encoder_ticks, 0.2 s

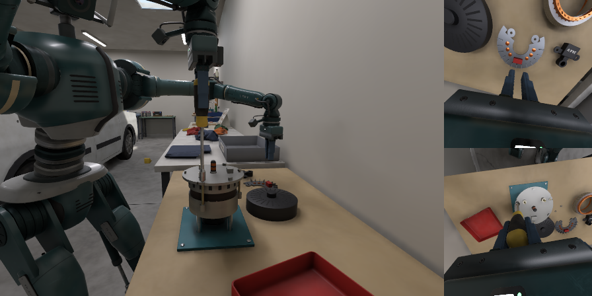R joints 109 24 -88 95 -71 98 -134, 431 -61 333, 0 1 -100, -45 89 1, 29. L joints 91 43 -103 64 -84 79 -132, 573 336 132, 0 0 -100, -46 89 0, 15. Torso joints 402. Base. Camera 588 -521 327, -23 95 -19, 97 24 0
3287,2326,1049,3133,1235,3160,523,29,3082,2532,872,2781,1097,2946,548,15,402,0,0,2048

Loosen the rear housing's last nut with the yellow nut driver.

3283,2326,1053,3132,1232,3163,401,0,3081,2532,872,2780,1096,2945,548,15,403,0,0,2048
